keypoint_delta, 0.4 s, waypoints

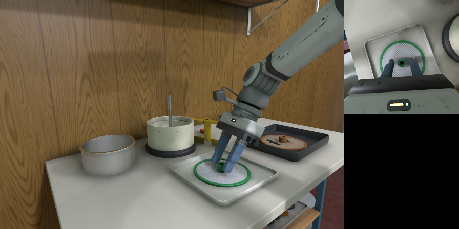R 117 233 475, -45 88 -17, -34 1 94, 42. Camera 262, -1 22 98, 100 3 0

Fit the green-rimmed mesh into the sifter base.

R499503499493502525511501478
